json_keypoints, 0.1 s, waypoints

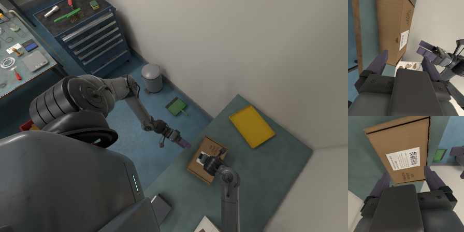R 386 15 970, 19 9 -98, -53 85 -2, 94. L 310 150 934, 52 -82 -26, 13 -22 97, 94. Base. Head 66 69. Camera 183 51 1821, 15 33 -93, 91 -41 0
{"right": {"points": [363.8, 4.2, 1087.9, 416.3, -33.5, 971.9, 355.8, 63.0, 969.1]}, "left": {"points": [248.1, 247.7, 964.6, 317.8, 137.2, 988.8, 302.6, 162.3, 878.6]}, "base": [0.0, 0.0, 0.000], "head": [1.153, 1.200]}

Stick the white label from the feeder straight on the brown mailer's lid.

{"done": true}
